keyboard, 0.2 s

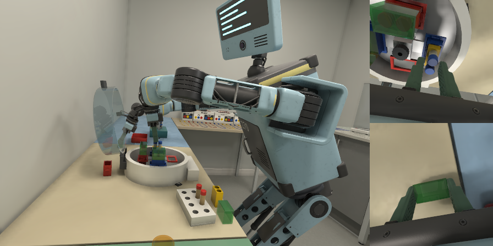R -341 327 1089, -40 92 -6, -17 0 99, 51. L -110 230 852, 21 98 6, -17 -3 99, 25. Base. Camera 366, 2 17 99, 99 -10 0

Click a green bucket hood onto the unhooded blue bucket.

R> d6 r14 s5 q2 x6 L> d5 r24 s6 z34
